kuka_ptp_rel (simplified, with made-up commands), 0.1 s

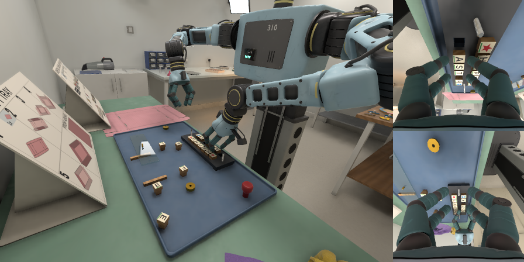R joints 90 79 -104 137 -89 63 55, 329 -183 143, 0 35 -94, -100 0 0, 30, tips 19 -23 131, 19 23 131, -19 23 131, -19 -23 131. L joints 78 45 -113 128 -118 46 90, 305 35 51, 1 -42 -91, 100 1 0, 29, tips 19 22 131, 19 -23 131, -19 -23 131, -19 22 131. Torso joints 727. Base. Camera 671 471 374, -49 -75 -44, -85 52 6

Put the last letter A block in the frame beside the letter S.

R: PTP_REL {A1 0.01, A2 0.05, A3 0.00, A4 0.07, A5 -0.03, A6 0.00, A7 0.03}
R: GRIP(30.2)
L: PTP_REL {A1 0.96, A2 0.89, A3 0.91, A4 1.13, A5 1.03, A6 1.05, A7 0.83}
L: GRIP(33.5)
